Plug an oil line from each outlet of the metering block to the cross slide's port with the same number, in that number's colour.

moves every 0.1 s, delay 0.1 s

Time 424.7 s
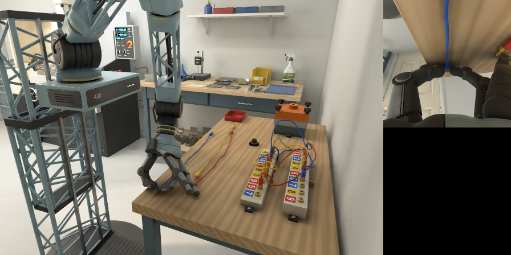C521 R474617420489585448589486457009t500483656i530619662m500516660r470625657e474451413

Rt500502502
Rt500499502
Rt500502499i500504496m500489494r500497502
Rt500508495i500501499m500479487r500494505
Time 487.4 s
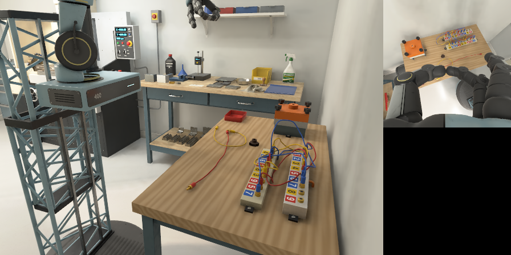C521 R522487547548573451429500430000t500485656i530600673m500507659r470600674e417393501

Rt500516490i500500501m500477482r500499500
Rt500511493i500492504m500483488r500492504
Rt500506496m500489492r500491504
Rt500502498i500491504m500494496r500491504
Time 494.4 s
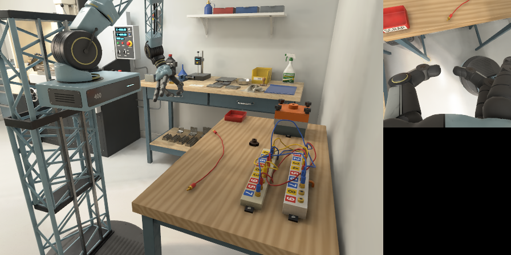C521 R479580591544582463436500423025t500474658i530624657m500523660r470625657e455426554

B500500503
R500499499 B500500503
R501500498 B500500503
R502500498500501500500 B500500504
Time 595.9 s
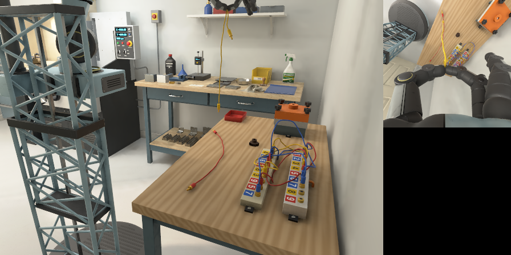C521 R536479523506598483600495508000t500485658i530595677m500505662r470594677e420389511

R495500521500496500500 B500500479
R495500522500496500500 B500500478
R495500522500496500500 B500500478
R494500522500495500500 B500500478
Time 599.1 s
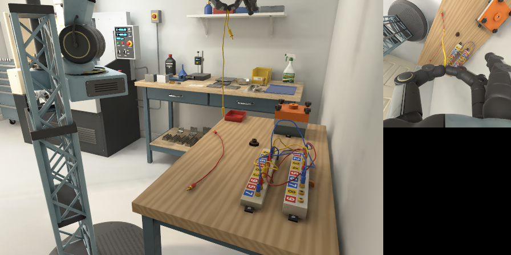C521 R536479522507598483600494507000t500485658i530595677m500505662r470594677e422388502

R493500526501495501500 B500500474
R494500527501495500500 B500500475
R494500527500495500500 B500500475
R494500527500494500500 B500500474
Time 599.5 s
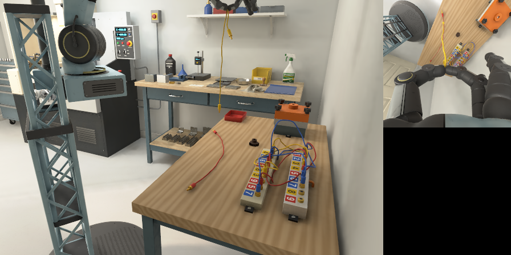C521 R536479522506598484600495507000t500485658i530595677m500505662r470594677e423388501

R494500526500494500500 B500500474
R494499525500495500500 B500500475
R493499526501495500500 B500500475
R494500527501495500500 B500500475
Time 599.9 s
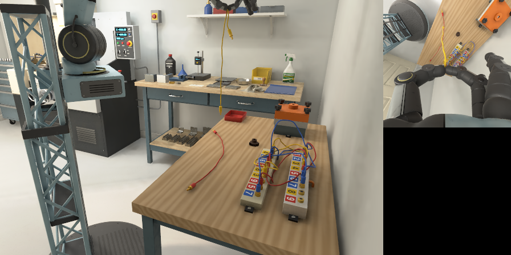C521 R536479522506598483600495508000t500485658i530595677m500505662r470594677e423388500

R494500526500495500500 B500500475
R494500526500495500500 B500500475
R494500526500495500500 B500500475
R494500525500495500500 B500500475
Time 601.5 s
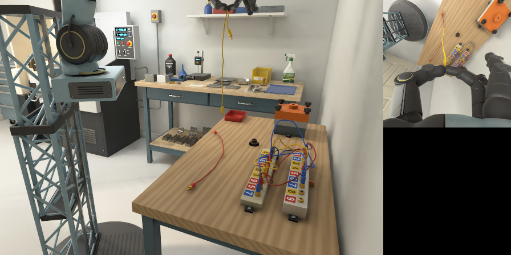C521 R536479523507598483600494508000t500485658i530595677m500505662r470594677e425388494

R494500523501495501500 B500500478
R494500523501496500500 B500500478
R494500522500496500500 B500500479
R494499522500496500500 B500500479
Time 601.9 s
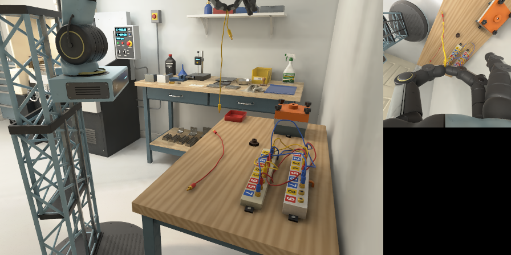C521 R536479523506598483600495508000t500485658i530595677m500505662r470594677e425388493

R495500522500496500500 B500500479
R495500521500496500500 B500500480
R495500521500496500500 B500500480
R495499521500496500500 B500500480
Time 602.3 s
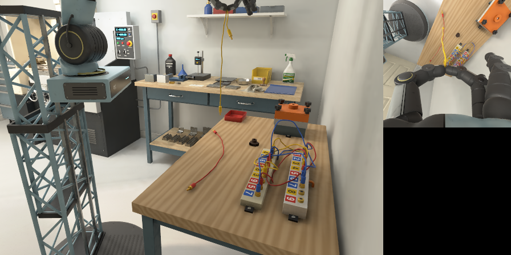C521 R536479523507598483600495508000t500485658i530595677m500505662r470594677e426388492

R495500521501496500500 B500500481
R495500520501496500500 B500500481
R495500519500496500500 B500500481
R495500519500496500500 B500500482
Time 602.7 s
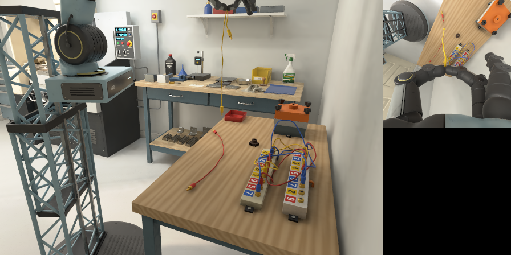C521 R536479523507598483600495508000t500485658i530595677m500505662r470594677e426388491

R495500520500496500500 B500500482
R495499519500496500500 B500500482
R496499518500496500500 B500500483
R496500517500497500500 B500500484
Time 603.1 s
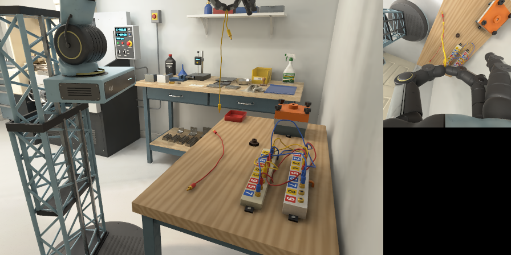C521 R535479524507598483599495509000t500485658i530595677m500505662r470594677e427388490

R496500517500497500500 B500500484
R495500518501496500500 B500500484
R495500517501496500500 B500500484
R496500516500497500500 B500500485
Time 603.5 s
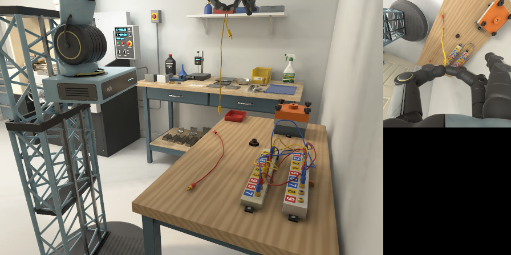C521 R535479524507598484599494509000t500485658i530595677m500505662r470594677e427388489

R497500515500498500500 B500500486
R497500515500497500500 B500500486
R496499515500497500500 B500500486
R496499514500497500500 B500500486
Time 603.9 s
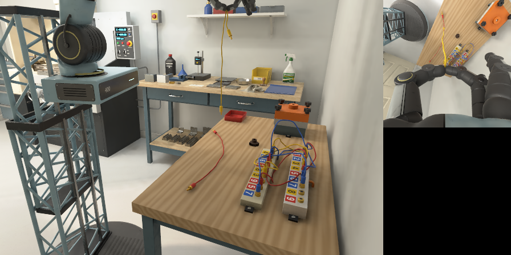C521 R535479525507598483599494509000t500485658i530595677m500505662r470594677e427388488

R496500514500497500500 B500500487
R497500514500497500500 B500500488
R497500514501497500500 B500500488
R497500513501498500500e503501498 B500500489
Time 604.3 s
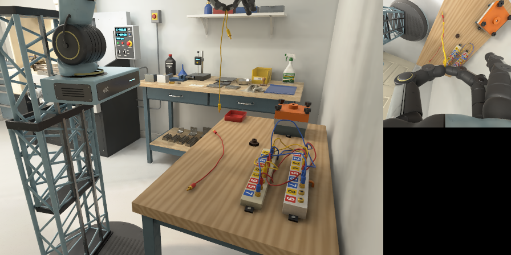C521 R535479525507598484599494510000t500485658i530595677m500505662r470594677e428388487

R496500512500498500500 B500500489
R497500511500498500500 B500500490
R497500511500498500500 B500500490
R497499510500498500500 B500500491
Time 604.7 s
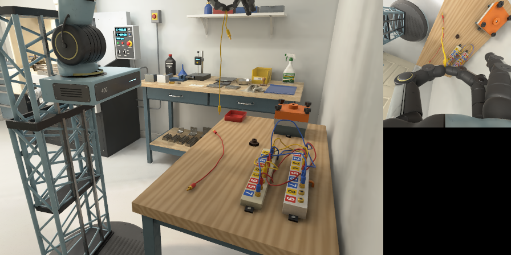C521 R535479526507598483599494510000t500485658i530595677m500505662r470594677e429389486

R498499510500498500500 B500500491
R498500510500498500500 B500500491
R498500509500498500500 B500500492
R498500508500498500500 B500500493
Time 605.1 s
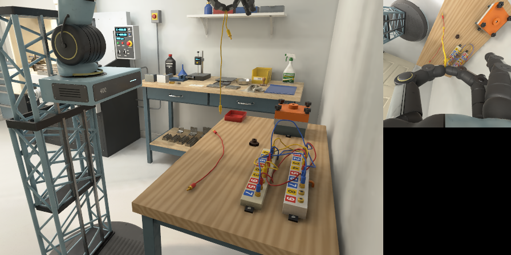C521 R535479526507598483599494510000t500485658i530595677m500505662r470594677e429389485

R497499508 B500500493
R497499508500498500500 B500500493
R498500507 B500500494
R499500506 B500500495
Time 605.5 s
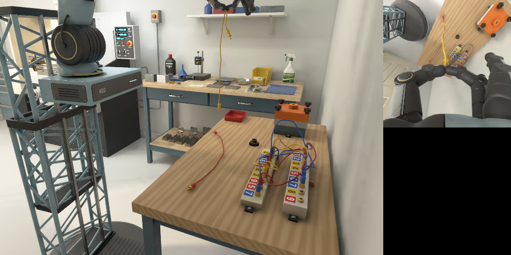C521 R535479527507598483599494511000t500485658i530595677m500505662r470594677e429389485

R499500506501499500500 B500500495
R498500505 B500500495
R498499504500499500500 B500500496
R499499505 B500500497
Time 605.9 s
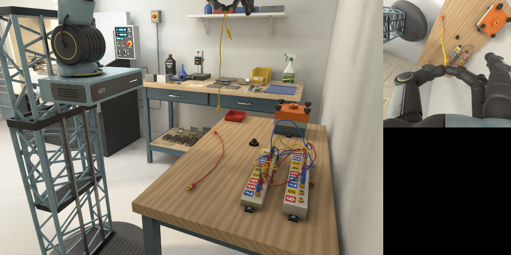C521 R535479527507598484599494511000t500485658i530595677m500505662r470594677e429389485

R499500505500499500500 B500500497
R499500503
R499500502500499500500 B500500499
R499500503 B500500499
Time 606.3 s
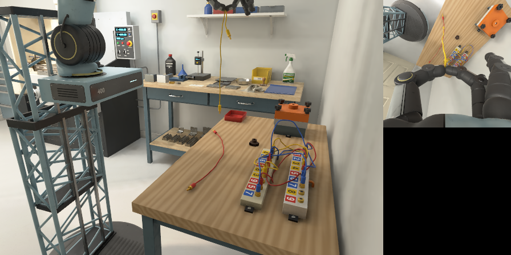C521 R535479527507598484599494511000t500485658i530595677m500505662r470594677e429389485

R499500503
hold
R499499501
hold
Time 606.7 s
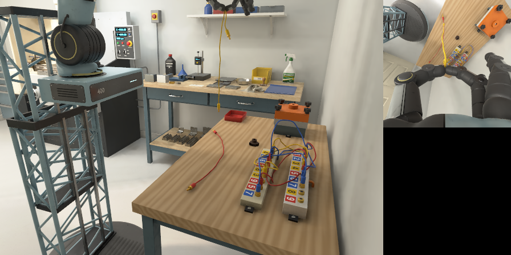C521 R534479528507598484599494511000t500485658i530595677m500505662r470594677e430389485

R500500501
hold
hold
hold
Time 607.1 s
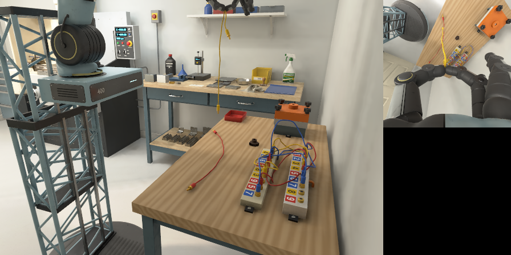C521 R534479528507598484599494511000t500485658i530595677m500505662r470594677e430389485

hold
hold
hold
hold
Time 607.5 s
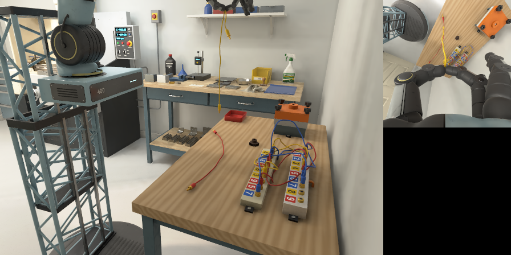C521 R534479528507598484599494511000t500485658i530595677m500505662r470594677e430389485

hold
hold
hold
hold
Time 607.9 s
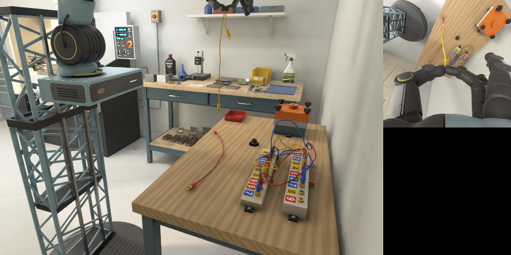C521 R534479528507598484599494511000t500485658i530595677m500505662r470594677e430389485

hold
hold
hold
hold
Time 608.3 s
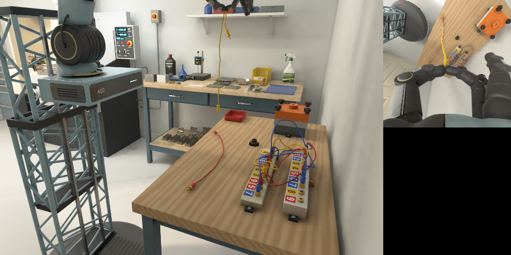C521 R534479528507598484599494511000t500485658i530595677m500505662r470594677e430389485

hold
hold
hold
hold
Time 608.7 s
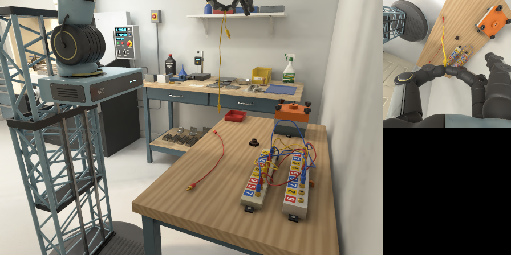C521 R534479528507598484599494511000t500485658i530595677m500505662r470594677e430389485

hold
hold
hold
hold
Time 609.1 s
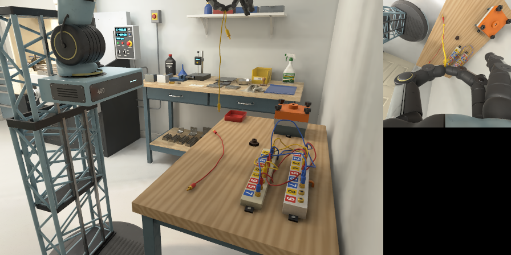C521 R534479528507598484599494511000t500485658i530595677m500505662r470594677e430389485

hold
hold
hold
hold
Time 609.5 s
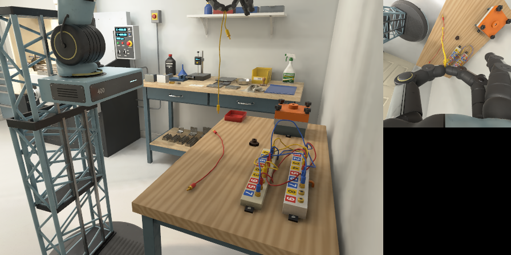C521 R534479528507598484599494511000t500485658i530595677m500505662r470594677e430389485

hold
hold
hold
hold
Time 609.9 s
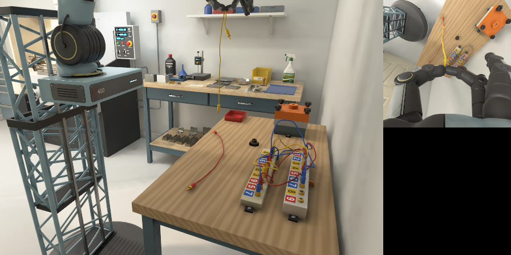C521 R534479528507598484599494511000t500485658i530595677m500505662r470594677e430389485

hold
hold
hold
hold
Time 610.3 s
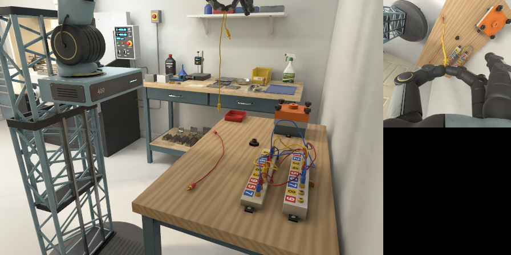C521 R534479528507598484599494511000t500485658i530595677m500505662r470594677e430389485

hold
hold
hold
hold
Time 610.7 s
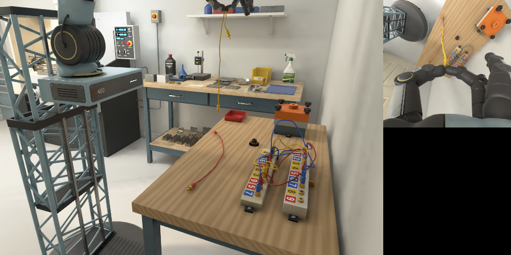C521 R534479528507598484599494511000t500485658i530595677m500505662r470594677e430389485

hold
R502501501
R505503503
R508505505500501500500
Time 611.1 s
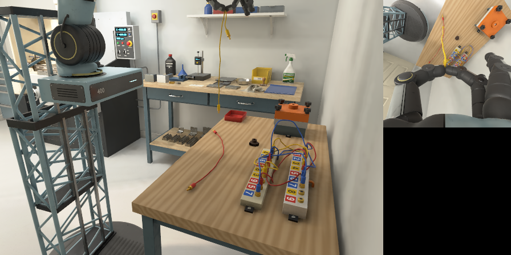C521 R535479529508598484599494511000t500485658i530595677m500505662r470594677e430389485

R509506506
R510507506500502500500
R512508507
R514510509500502499500
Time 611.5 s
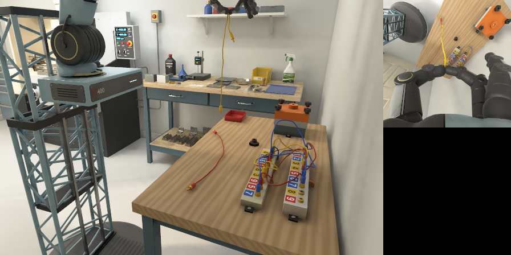C521 R540482532507598483599495509000t500485658i530595677m500505662r470594677e439391484

R515512510501502499500
R516512511501503499500
R517513511500504500500
R517515512500504500500
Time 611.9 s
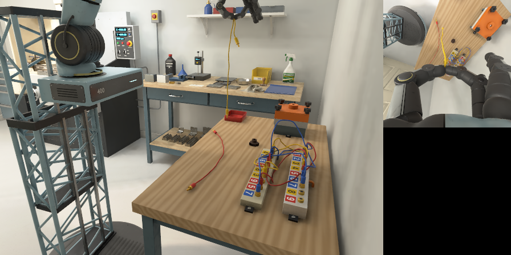C521 R547488537506598483600494504000t500485658i530595677m500505662r470594677e449395484

R517516513501503499500
R515517512501503499500
R514518511500504499500m500488492
R513520510500505499500m500489493
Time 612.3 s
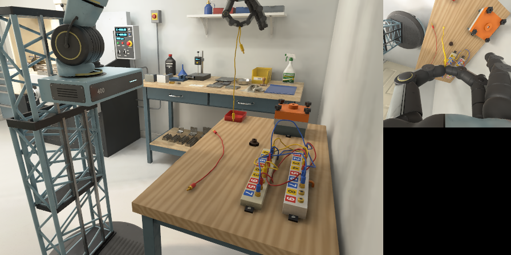C521 R553494541506598484600494499000t500485658i530595677m500505662r470594677e457399486

R511520510501505499500m500488492
R508520506501504499500m500489493
R506520504500504499500
R504520502500504499500
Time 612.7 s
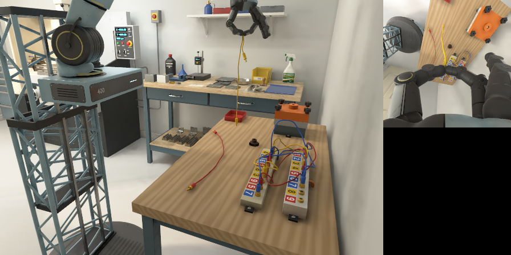C521 R557504545506598484599493492000t500485658i530595677m500505662r470594677e465403488

R502518501501503499500
R499515499501503500500e506504497
R498513497500503500500
R497514495500503499500
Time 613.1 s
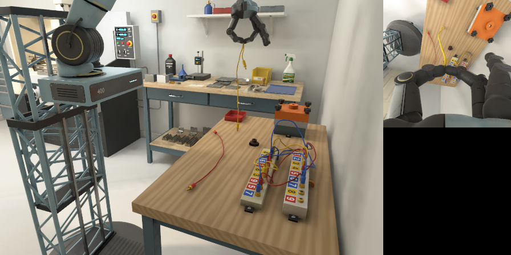C521 R558512545505599484599493486000t500485658i530595677m500505662r470594677e469406489

R495516494500504499500
R493518490501505499500
R491520485501505500500
R487521481500507500500
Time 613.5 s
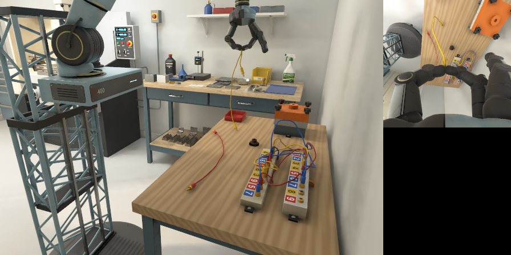C521 R555520541505599484598492480000t500485658i530595677m500505662r470594677e468405487

R484521477500508499500
R483521475501508499500
R482521473501509499500t500507496m500487491
R481520472500509499500m500488492
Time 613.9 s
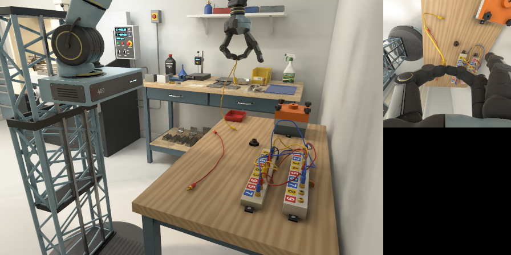C521 R548529530504599484594491467000t500485658i530595677m500505662r470594677e463402485

R481520473500509500500t500506497m500489493e491495491
R481519473500509499500t500507496m500487491e492495491
R482519471500509499500t500506497i500499500m500489492e491495493
R481519473500508500500m500488492
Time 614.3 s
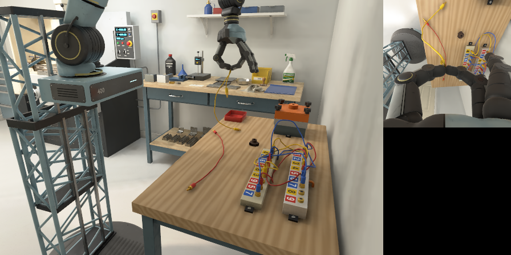C521 R541537520504599483589489456000t500485658i530595677m500504662r470594677e460400482

R481519473500508500500
R481520473500509499500i500501500
R480520473500509499500
R480520473500508499500
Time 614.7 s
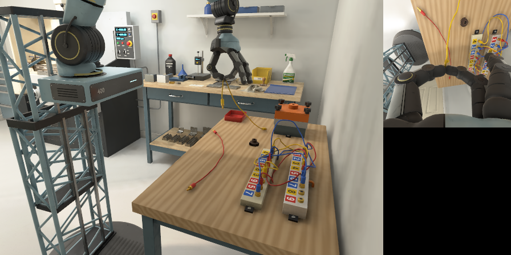C521 R533546508502599483583489445000t500485658i530594677m500504662r470594677e457399480

R482520473500508499500t500508496m500486491r500501499
R482520473500508499500t500506497i500499500m500488492
R481520473500507500500
R481520474500507500500
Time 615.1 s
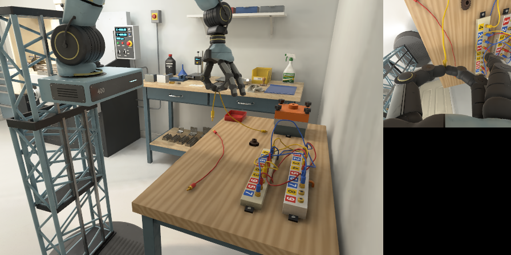C521 R525555496502599484575488435000t500485658i530594677m500505662r470594676e455398479

R482521474499507499500m500489493
R482521474499506499500
R481521474500506499500t500507496i500501500m500487491e505504492
R481522474500506499500t500508496m500486490
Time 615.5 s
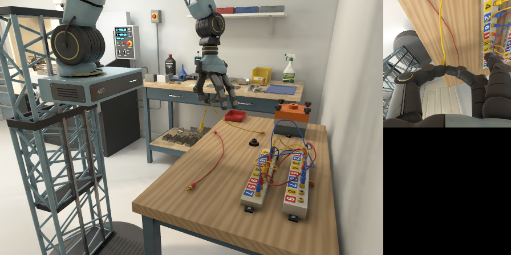C521 R517564485501599483569487428000t500485658i530594677m500505662r470595676e456399477

R482522474500505500500t500506497m500489493r500499501
R482522475500504500500m500488492
R482522475499504499500i500499500m500489493
R482523475t500507496m500487491
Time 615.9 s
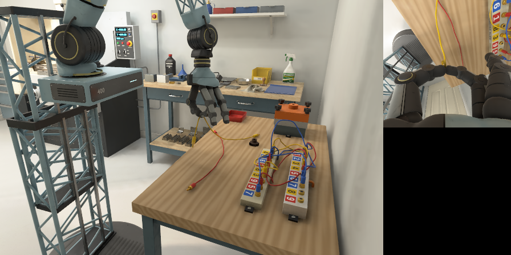C521 R508575472500599483562486423000t500485658i530595677m500505662r470594677e461402474

R484524478500501500500t500508496m500485490
R488524483t500509495i500501500m500484488r500501500
R493525488t500510494m500482487
R500526498t500511493m500480485e529518514
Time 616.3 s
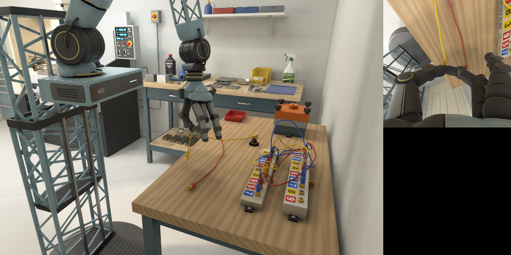C521 R503585464500599484561487422000t500485658i530595676m500505662r470595677e467405474

R507528506t500512493e532522520
R513528511499500500500e533524525
R517528515e532525526
R520527517e529525524
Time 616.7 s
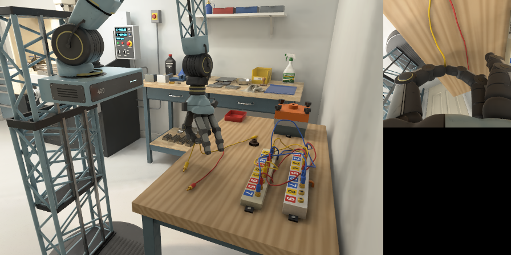C521 R508599468500599483561487422000t500486658i530595677m500505662r470595677e484417483

R521526516e526525521
R520523515t500510494m500482487e522522517
R518520514t500511493m500480485e518520514
R516517512t500510494m500482487e515518512
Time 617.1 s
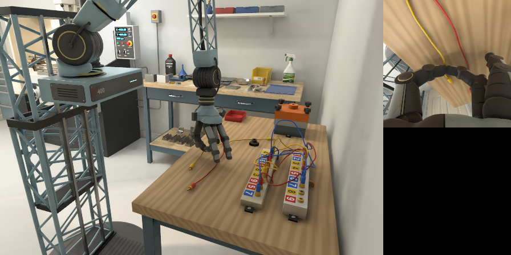C521 R516609475500598483561486422000t500486658i530595677m500505662r470595677e494428489

R513514510t500507496i500499500m500487491r500499500e512514510
R510510507t500506497m500489493e509510507
R507507505e506507505
R504504503e503504503
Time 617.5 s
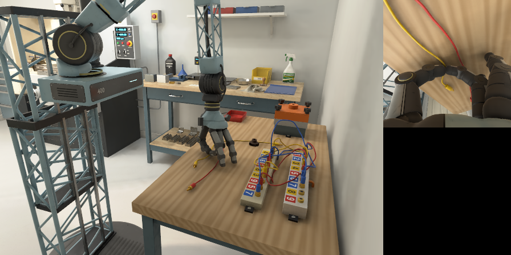C521 R521614478500598483561486422000t500485658i530594677m500505662r470594677e499433492

Rt500506497e500502502
Rm500489492
hold
R500500500
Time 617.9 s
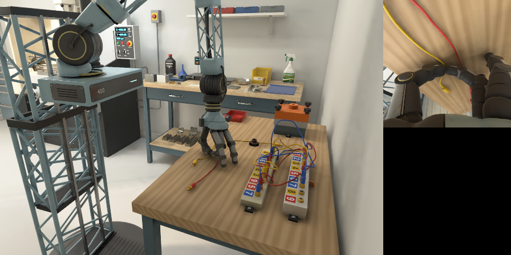C521 R521615479500598483561486422000t500485658i530594677m500505662r470594677e499433492

hold
hold
R500503500
R500505500
R500504500
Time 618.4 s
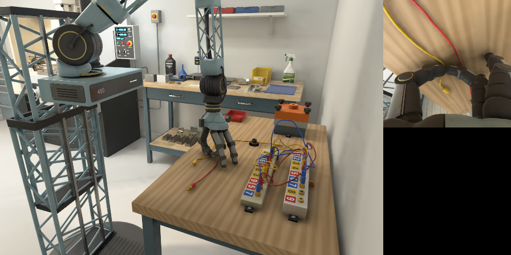C521 R521616479500598483561486422000t500485658i530594676m500505662r470594677e500434493

Rm500488492
Rt500508495m500486490
Rt500509495m500484489
Ri500501500r500501499
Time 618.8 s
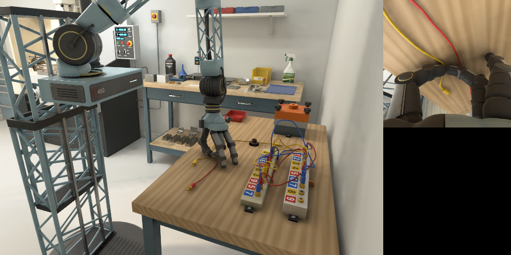C521 R521616479501598482561486422000t500485658i530595676m500505662r470594677e500434495

Rt500504496i500506497m500493492r500509496
Rt500494499i500520488m500509496r500517491
Rt500487500i500518490m500520498r500526484
Rt500485501i500516490m500522500r500522485
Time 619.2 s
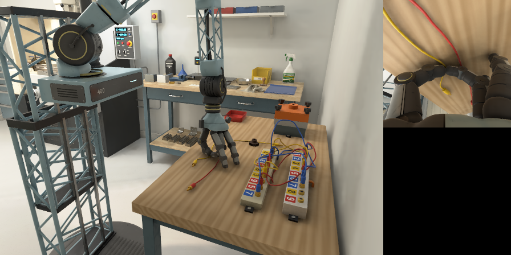C521 R521616479500598483562486422007t500482657i530610668m500511659r470610668e500434494

Rt500489501i500514489m500516501
Ri500510491r500506494
Rt500497502m500502500
Rr500503497
